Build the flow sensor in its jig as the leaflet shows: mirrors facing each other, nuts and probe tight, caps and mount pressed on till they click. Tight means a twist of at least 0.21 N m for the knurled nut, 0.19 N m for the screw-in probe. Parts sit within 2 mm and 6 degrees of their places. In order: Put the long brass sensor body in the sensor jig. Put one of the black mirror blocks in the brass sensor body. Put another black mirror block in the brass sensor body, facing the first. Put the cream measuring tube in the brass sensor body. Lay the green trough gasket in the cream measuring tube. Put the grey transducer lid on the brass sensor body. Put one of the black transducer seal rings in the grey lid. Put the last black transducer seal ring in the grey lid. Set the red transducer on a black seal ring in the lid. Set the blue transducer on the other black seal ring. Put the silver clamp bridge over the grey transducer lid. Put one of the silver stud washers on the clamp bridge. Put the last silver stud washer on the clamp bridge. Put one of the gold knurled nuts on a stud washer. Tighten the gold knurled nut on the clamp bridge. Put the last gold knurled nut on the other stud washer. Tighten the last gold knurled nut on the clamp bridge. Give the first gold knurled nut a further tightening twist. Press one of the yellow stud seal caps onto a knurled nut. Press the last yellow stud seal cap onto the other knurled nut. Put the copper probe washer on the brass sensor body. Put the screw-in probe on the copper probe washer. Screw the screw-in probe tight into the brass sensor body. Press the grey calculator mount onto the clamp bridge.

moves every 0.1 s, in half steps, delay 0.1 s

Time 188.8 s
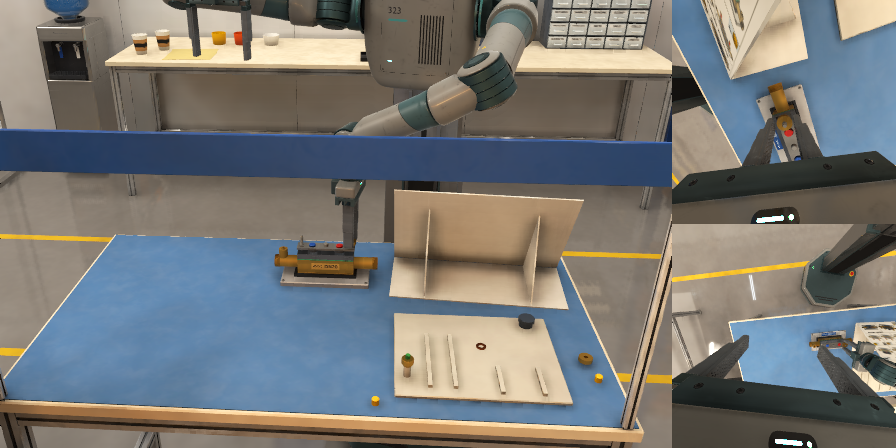C527 R430595669500600500595500468128e395562738 L509698616500600500479500402034e579590590

L502498501500372500500
L502498501500362500500
L502498501500358500500
L503498503500358500500
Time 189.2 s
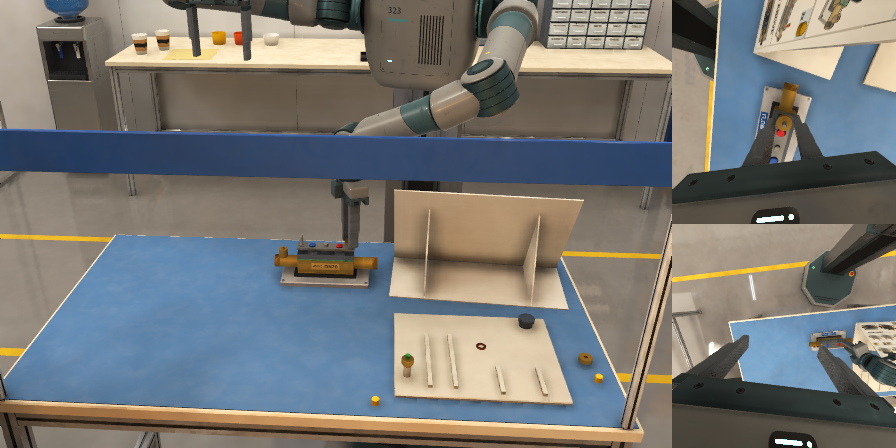C527 R430595669500600500595500468128e395562738 L509698616500600500550500413034e581595590

L504498501500356500500
L503498503500354500500
L503498500500352500500
L502498501500350500500
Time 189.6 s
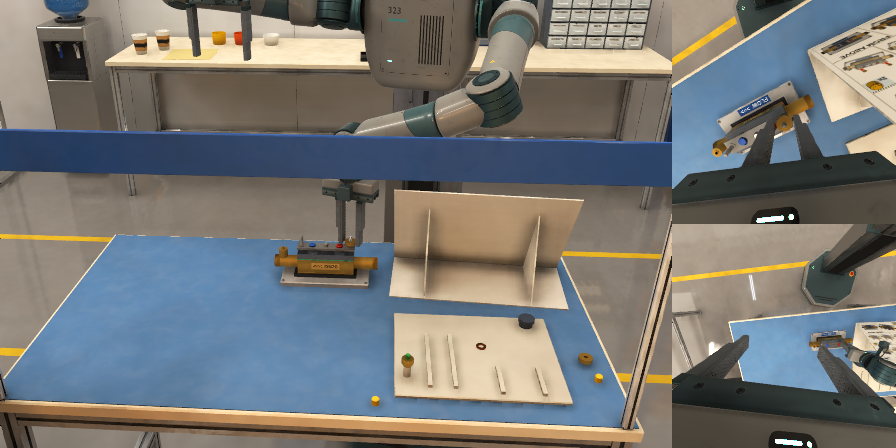C527 R430595669500600500595500468128e395562738 L509698616500600500598500481034e584600590

L502498501499350502500e513534506
L502500501499350502500
L504500501500350500500
L504500501500350500500
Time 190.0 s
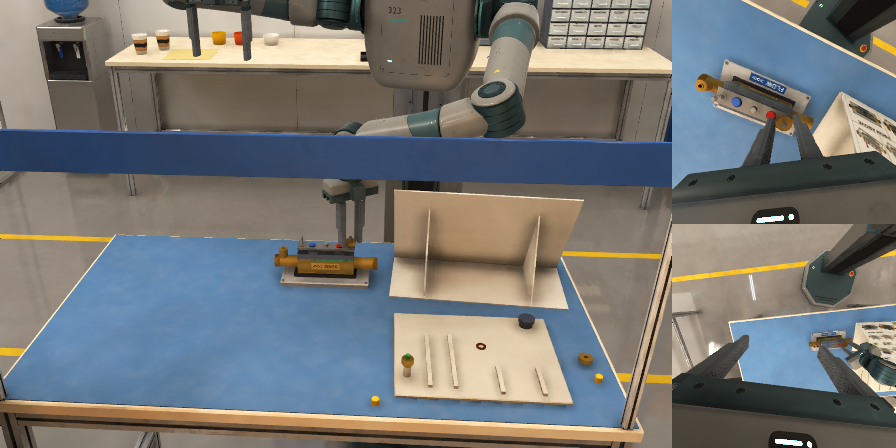C527 R430595669500600500595500468128e395562738 L509698616500600500577500564034e587607591

L503498500500350500500
L502498501500352500500
L502498501500352500500
L502498501498350499500
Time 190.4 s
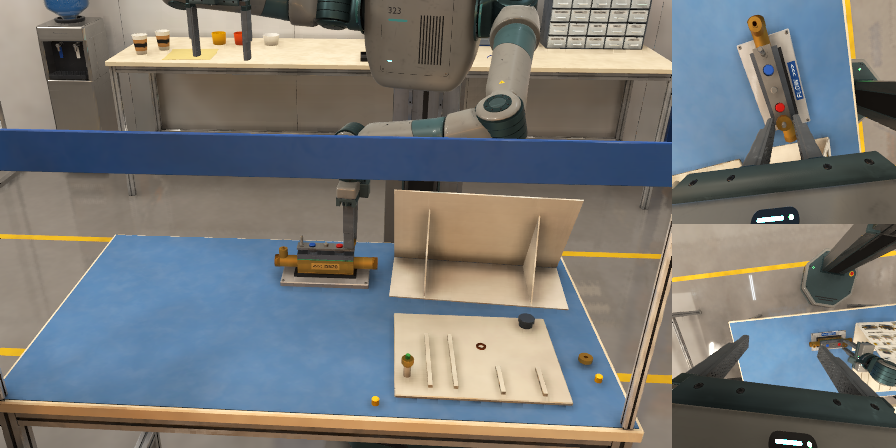C527 R430595669500600500595500468128e395562738 L509698616500600501499499600034e590615593

L503498503498350499500
L504500501498350499500
L504500501500350500500
L503500500500350500500
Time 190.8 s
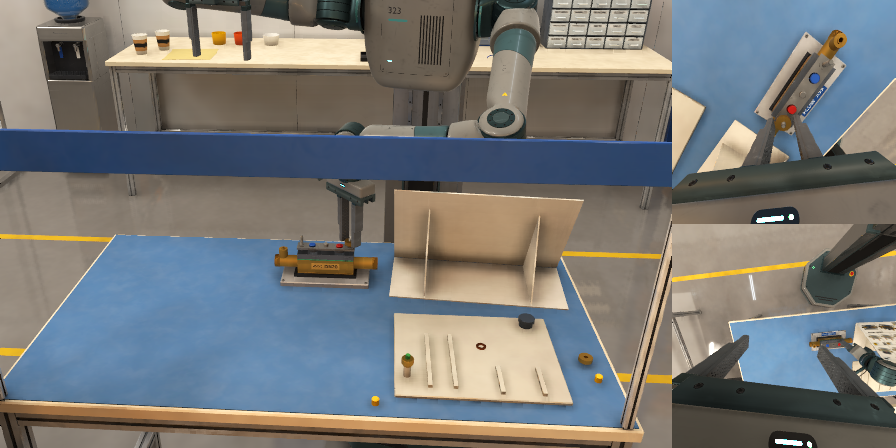C527 R429595669500600500595500468128e395562738 L509698616500600500422500562034e592623597

L503498500498352499500e504548527
L502498501498352499500
L502498501498352499500
L503500503498356499500
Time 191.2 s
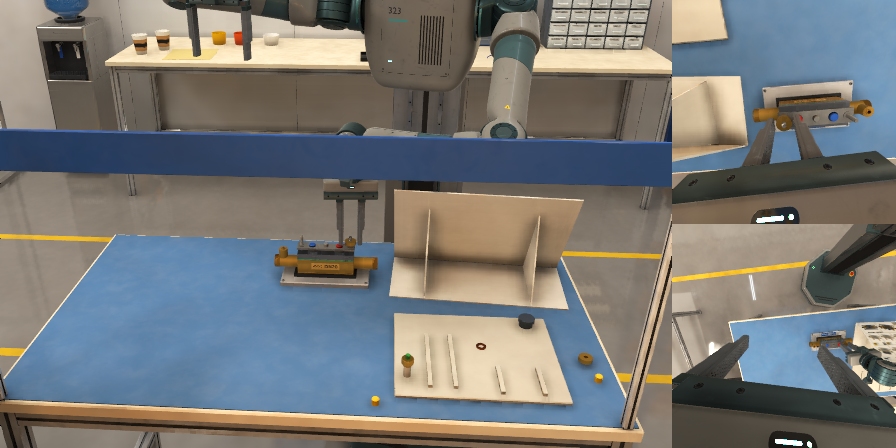C527 R430595669500600500595500468128e395562738 L509698616500600501402500479034e593632602

L503500503498394499500
L503500503499442502488
hold
hold
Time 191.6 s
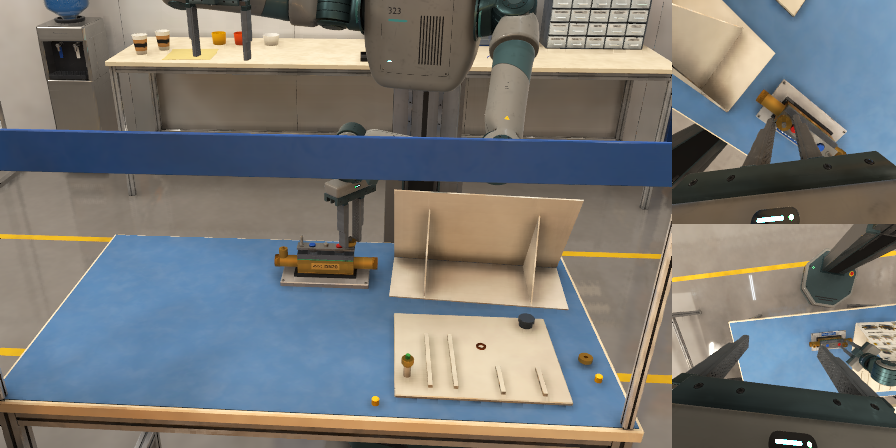C527 R430595669500600500595500468128e395562738 L509698616500600500429500429027e593638606

hold
L502500501500506500494
L502500501500544500500
L502500501500592500500
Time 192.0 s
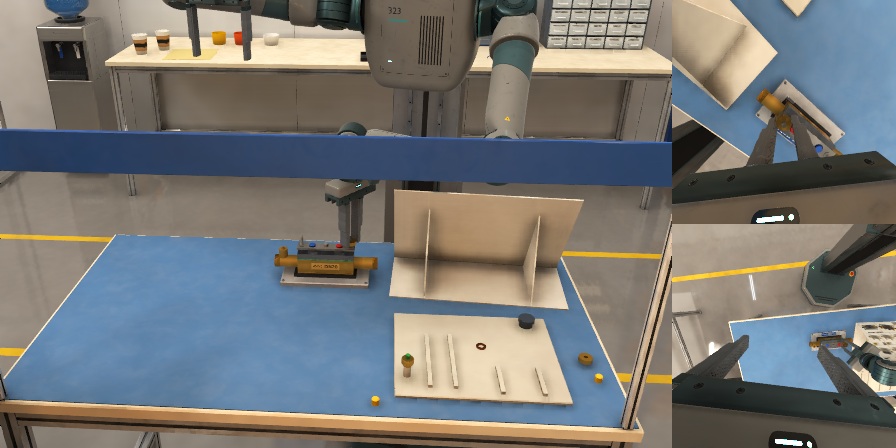C527 R430595669500600500595500468128e395562738 L509698616500600500428500431027e593637606

L502500501500628500500
L502500501500644500500
L502500501500648500500
L502500501499650502500
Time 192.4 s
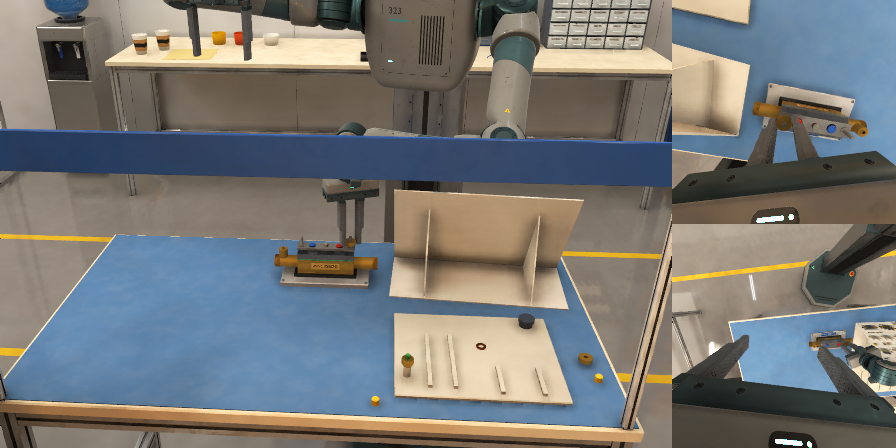C527 R430595669500600500595500468128e395562738 L509698616500600500400500496027e592628600

L502500501499650502500
L502500501499650502500
L502500501500650500500
L502500501500650500500
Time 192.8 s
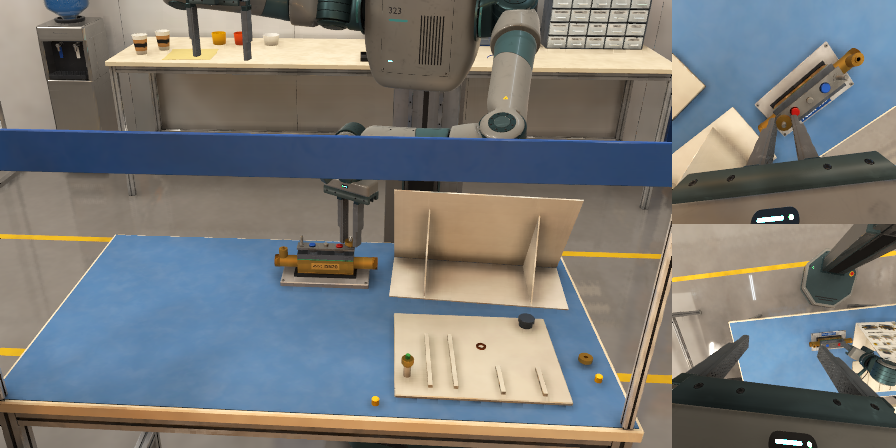C527 R430595669500600500595500468128e395562738 L509698616500600500434500575027e590619595

L502500501500650500500
L502500501500650500500
L502500501500650500500
L502500501500650500500
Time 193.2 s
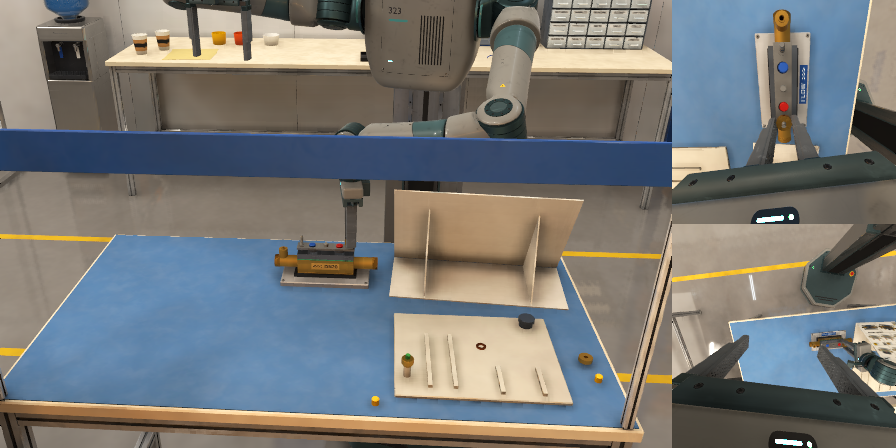C527 R430595669500600500595500468128e395562738 L509698616500600500517500599027e588611592

L502500501500650500500e481452489
L500500503500650500500
L500498503500650500500
L502498504500650500500
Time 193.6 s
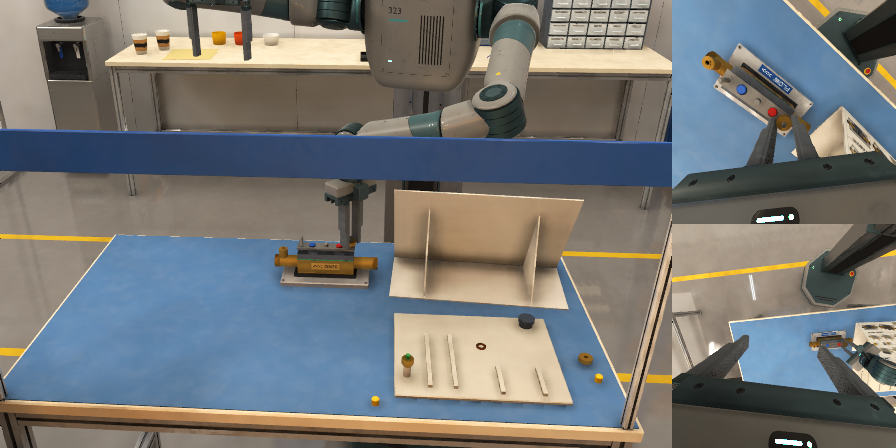C527 R430595669500600500595500468128e395562738 L509698616500600500587500549027e585603591

L503498503500648500500
L503498503500646500500
L503498503500644500500
L503498503500642500500
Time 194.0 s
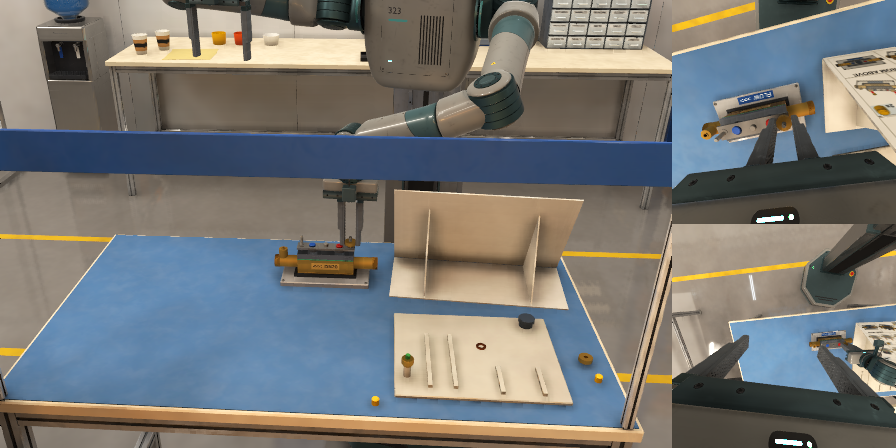C527 R429595669500600500595500468128e395562738 L509698616500600500594500465027e583597590

L503498503500642500500
L503498503500642500500
L503498503500642500500
L503498503500644500500
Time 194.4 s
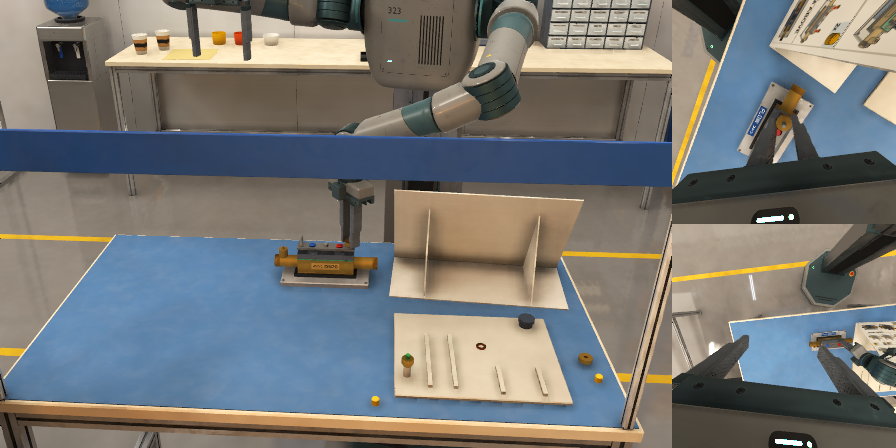C527 R429595669500600500595500468128e395562738 L509699616500600500536500407027e580592589

L503498503500618500500
L503498503500572500500
L503498503500532500500
hold
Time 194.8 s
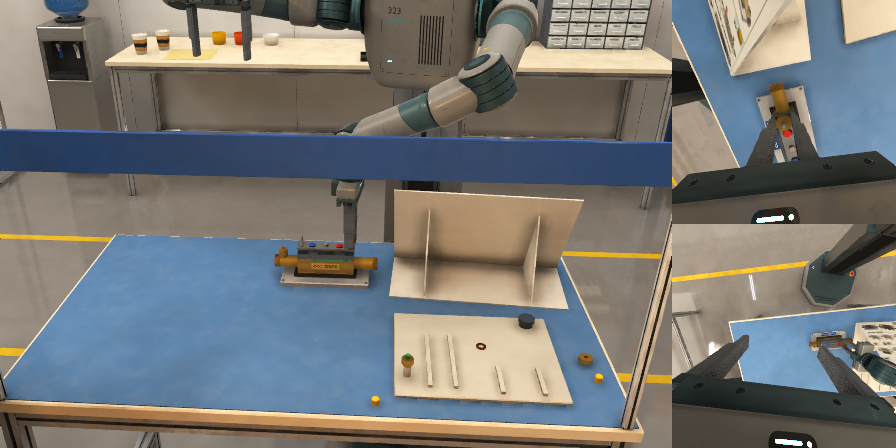C527 R429595669500600500595500468128e395562738 L509699616500600500476500403027e579590590

hold
hold
L503498503500500500515
L503498503500500500507
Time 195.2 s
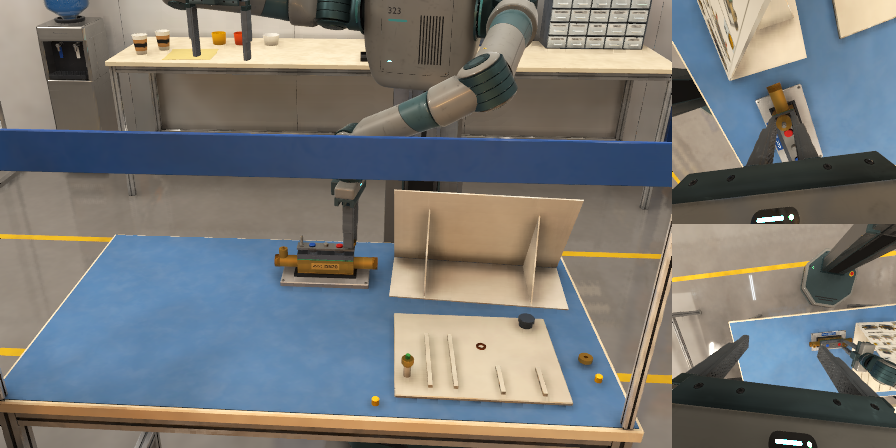C527 R430595669500600500595500468128e395562738 L509699616500600500473500404033e578590590

L503496500
L503484500
L501468498500498500500
L501448496500496500500
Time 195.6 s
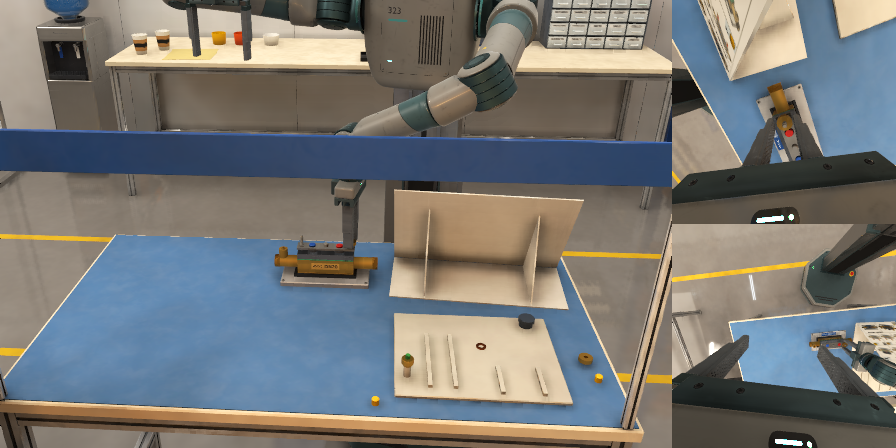C527 R430595669500600500595500468128e395562738 L509697616500600500473500404034e579588589

L499438489500490500500
L494446461500470500500e508466494
L485464430500446500506e509480495
L478488398500422500500
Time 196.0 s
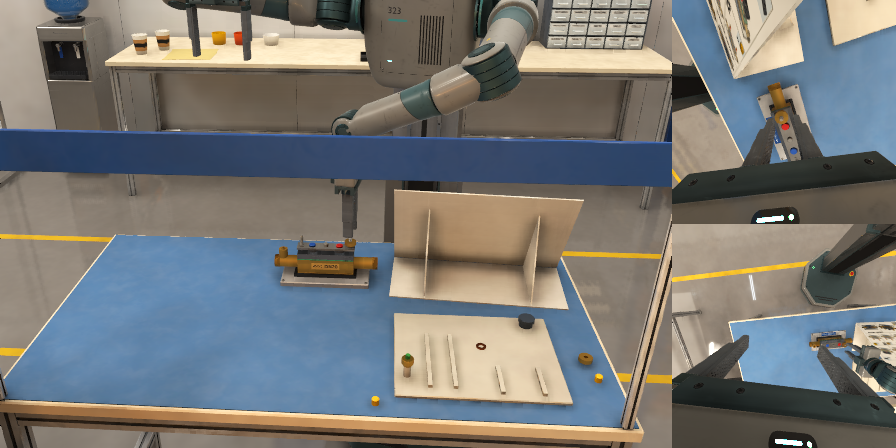C527 R430595669500600500595500468128e395562738 L508688612500600500483500401034e580582588

L475506380500406500496
L480516368500398500500
L491522365500396500500
L514522368497396500500
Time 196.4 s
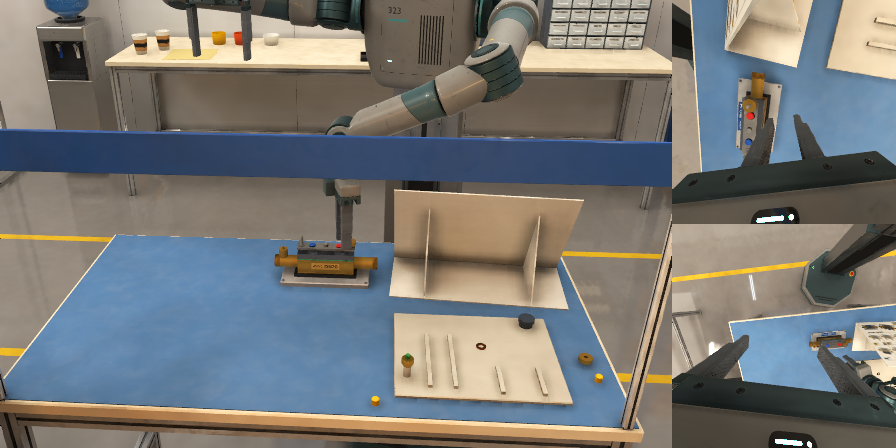C527 R429595669500600500595500468128e395562738 L504689592501600501537501407036e581586588

L541522376497396500500
L572522388497396500500
L596522403499396502500
L612524422499396502500e581506481
